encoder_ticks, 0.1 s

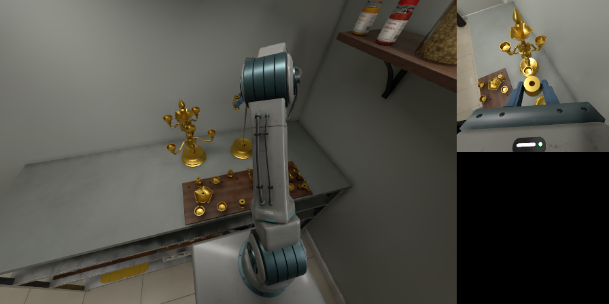R joints 1 33 -32 82 60 85 66, 634 -66 377, 23 64 -73, 94 -35 -1, 37. Torso joints 604. Base. Camera 0 131 783, 65 -16 -75, -24 -97 0
2057,2427,1681,2976,2727,3020,2804,37,604,0,0,2048

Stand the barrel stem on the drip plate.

2102,2476,1687,2870,2745,3061,2845,27,604,0,0,2048
